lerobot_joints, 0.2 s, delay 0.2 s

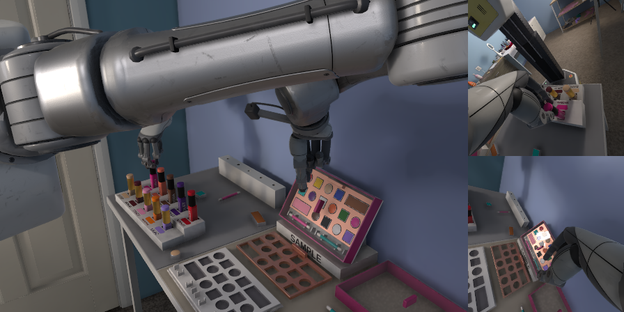R joints 86 86 -93 122 -110 41 -137, 525 -259 250, -1 0 -100, 92 39 -1, 14, tips 15 30 134, 16 72 136, 7 47 80, -11 43 71. L joints 62 58 -80 72 -63 91 46, 539 294 117, 1 -1 -100, 91 42 0, 11, tips 16 -35 134, 26 -64 136, 7 -61 134, -11 -43 70. Torso joints 792. Camera -79 -683 614, 64 66 -39, 71 -71 -3
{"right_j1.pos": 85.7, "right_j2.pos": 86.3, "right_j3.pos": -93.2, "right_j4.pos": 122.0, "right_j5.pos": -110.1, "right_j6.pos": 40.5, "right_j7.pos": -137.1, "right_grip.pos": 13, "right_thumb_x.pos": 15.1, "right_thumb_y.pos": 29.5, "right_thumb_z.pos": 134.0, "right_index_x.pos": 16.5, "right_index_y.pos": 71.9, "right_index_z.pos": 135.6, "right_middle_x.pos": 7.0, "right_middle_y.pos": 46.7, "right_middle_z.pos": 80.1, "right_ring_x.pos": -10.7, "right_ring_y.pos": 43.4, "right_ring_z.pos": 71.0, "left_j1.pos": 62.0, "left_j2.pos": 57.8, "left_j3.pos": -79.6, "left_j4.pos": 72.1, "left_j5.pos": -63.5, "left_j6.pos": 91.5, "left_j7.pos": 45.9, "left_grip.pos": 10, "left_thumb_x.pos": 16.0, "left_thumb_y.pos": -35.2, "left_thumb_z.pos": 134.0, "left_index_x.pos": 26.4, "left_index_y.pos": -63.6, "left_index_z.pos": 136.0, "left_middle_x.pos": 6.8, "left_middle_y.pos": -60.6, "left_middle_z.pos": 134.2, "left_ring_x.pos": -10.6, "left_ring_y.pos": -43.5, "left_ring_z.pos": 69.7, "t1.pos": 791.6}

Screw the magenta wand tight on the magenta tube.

{"right_j1.pos": 85.7, "right_j2.pos": 86.4, "right_j3.pos": -93.2, "right_j4.pos": 122.2, "right_j5.pos": -110.1, "right_j6.pos": 40.5, "right_j7.pos": -137.1, "right_grip.pos": 13, "right_thumb_x.pos": 14.6, "right_thumb_y.pos": 29.2, "right_thumb_z.pos": 134.0, "right_index_x.pos": 16.1, "right_index_y.pos": 71.3, "right_index_z.pos": 135.6, "right_middle_x.pos": 6.9, "right_middle_y.pos": 46.6, "right_middle_z.pos": 79.7, "right_ring_x.pos": -10.7, "right_ring_y.pos": 43.5, "right_ring_z.pos": 70.7, "left_j1.pos": 70.4, "left_j2.pos": 51.8, "left_j3.pos": -86.7, "left_j4.pos": 76.6, "left_j5.pos": -82.7, "left_j6.pos": 102.9, "left_j7.pos": 11.9, "left_grip.pos": 0, "left_thumb_x.pos": 17.6, "left_thumb_y.pos": -51.6, "left_thumb_z.pos": 128.3, "left_index_x.pos": 23.8, "left_index_y.pos": -51.1, "left_index_z.pos": 132.0, "left_middle_x.pos": 6.0, "left_middle_y.pos": -56.4, "left_middle_z.pos": 132.3, "left_ring_x.pos": -10.6, "left_ring_y.pos": -43.5, "left_ring_z.pos": 65.7, "t1.pos": 791.6}
